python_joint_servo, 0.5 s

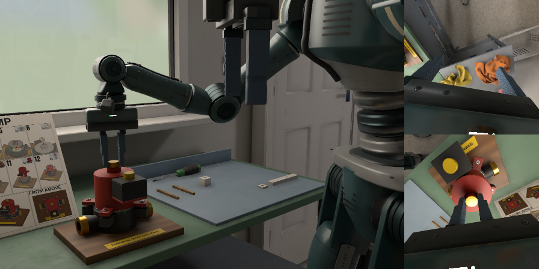R joints 43 11 -26 75 27 -111 99, 540 -176 177, -1 0 -100, 97 24 -1, 24. L joints 102 72 -90 127 100 -97 56, 345 283 365, 0 0 -100, 0 100 0, 110. Torso joints 492. Base. Camera 451 739 393, -12 -98 -17, -99 13 0
right.servo_j([0.755, 0.188, -0.445, 1.303, 0.467, -1.935, 1.720])
right.gripper.move(0.024)
left.servo_j([1.789, 1.256, -1.569, 2.220, 1.752, -1.696, 0.977])
left.gripper.move(0.110)
torso.move(0.492)
base.move(0.000, 0.000, 0.000)

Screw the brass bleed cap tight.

right.servo_j([0.714, 0.078, -0.282, 1.306, 0.258, -1.979, 2.452])
right.gripper.move(0.016)
left.servo_j([1.792, 1.254, -1.567, 2.219, 1.755, -1.699, 0.978])
torso.move(0.491)
